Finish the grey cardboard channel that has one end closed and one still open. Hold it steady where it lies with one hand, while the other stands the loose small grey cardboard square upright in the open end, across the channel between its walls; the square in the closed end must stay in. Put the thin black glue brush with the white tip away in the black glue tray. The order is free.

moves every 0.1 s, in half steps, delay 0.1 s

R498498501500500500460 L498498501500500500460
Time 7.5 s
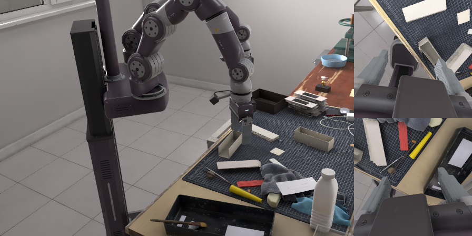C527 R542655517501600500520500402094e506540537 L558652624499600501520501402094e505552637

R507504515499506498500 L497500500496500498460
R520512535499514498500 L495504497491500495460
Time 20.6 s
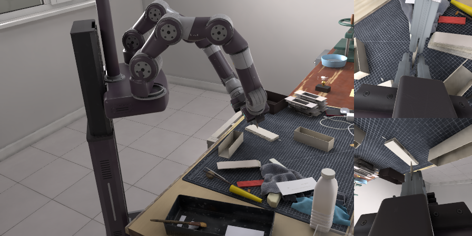C527 R567677584514576563408533480001e527572552 L567680589536556425408533480016e506592641

L486482521e483490514
R494498502499498498500 L477474539503504500536e476478527
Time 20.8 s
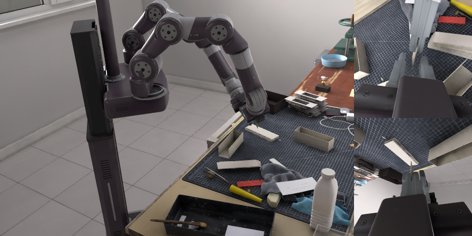C527 R567677584513576563408533480001e527572552 L567680589536556425408533480030e505592641

R478502502490490498500e500500503 L469486541515516506500e489472522
R460508499480482498500e493482516 L461506534527528511500e502486509
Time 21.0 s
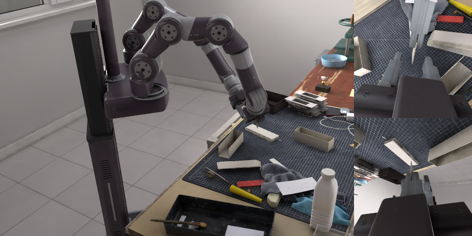C527 R567677584513576563408533479001e527572552 L564677593535557426407533481059e503590644

R447512494471474495500 L460522524534534514500
R434516492465466495500 L464530519537536514500
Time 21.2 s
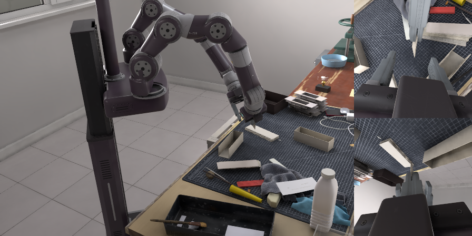C527 R563678584510581558410532471001e526570554 L560678597525565428405530494066e502587645

R428516491464464493500 L464530516538536515500
R426516491462464495500 L464530516540538514500
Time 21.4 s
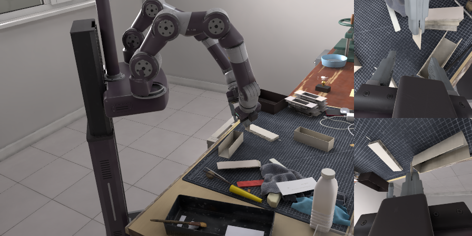C527 R556680583505587548415529456001e525567557 L557682599512576436404525511066e504586644

R427514489461464493500 L465530518538538513500
R430514490461464493500 L468528518536534512500
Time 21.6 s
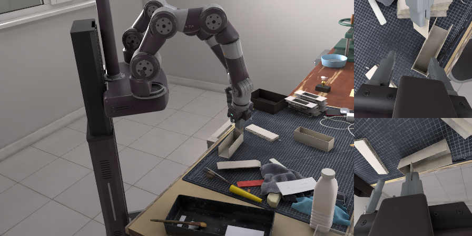C527 R548682582501593536423524441001e522564561 L553685601500585447405517528066e507585641

R436516490462464495500 L476522514529528510500
R444520491466466496500 L483516511522520508500
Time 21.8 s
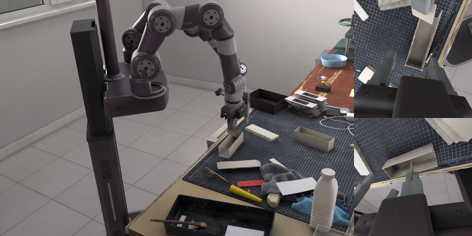C527 R541684581500598522432516428001e520561566 L549688603489591460409508542066e509586638

R464528493473474496500e508502529 L489508506513510503500e511500486
R485530494482482497500
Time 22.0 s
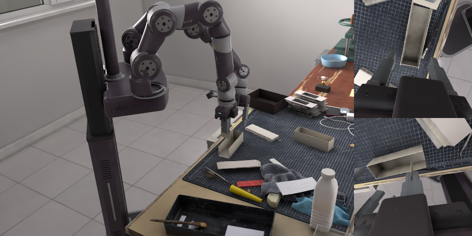C527 R535686580499600509442507419001e520561572 L548690605484594469413501549066e511587635

R494520499489492499500
hold
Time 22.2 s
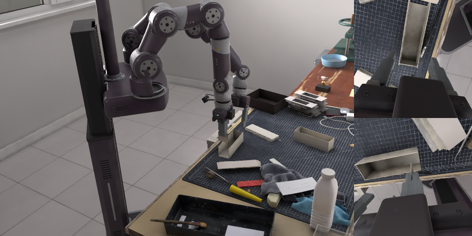C527 R533690580500600502449502414001e522563576 L547691605483594471414500550066e511586634

hold
hold
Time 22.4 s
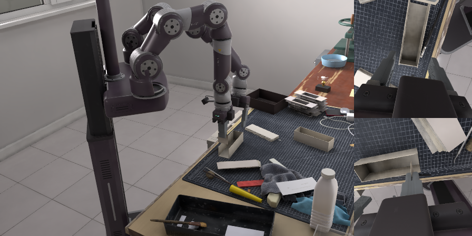C527 R533691580500600500449500414001e524564578 L548691605483594471414500550066e511586634

R497498500
hold
